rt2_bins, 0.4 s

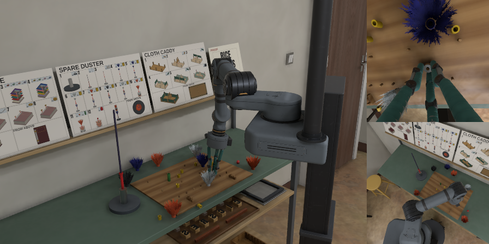R 419 -239 28, 12 10 -99, 11 -99 -8, 21. Base. Camera -136 1270 888, 40 -85 -35, -91 -41 -4

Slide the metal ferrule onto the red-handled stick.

0 145 125 169 130 127 130 216 128 128 128
